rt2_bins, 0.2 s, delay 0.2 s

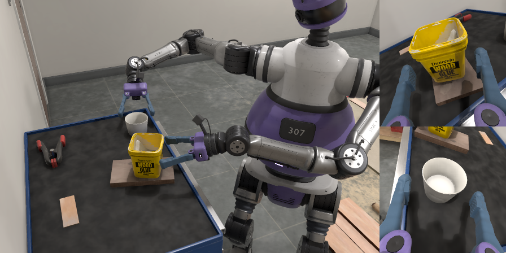R 291 -561 57, 77 44 -46, 50 -87 2, 100. L 497 -337 93, 31 -92 -24, -95 -32 0, 100. Camera 1223 36 729, -77 -32 -56, -38 92 0

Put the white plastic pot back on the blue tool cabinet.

0 114 119 152 121 143 127 0 123 143 152 146 133 129 0
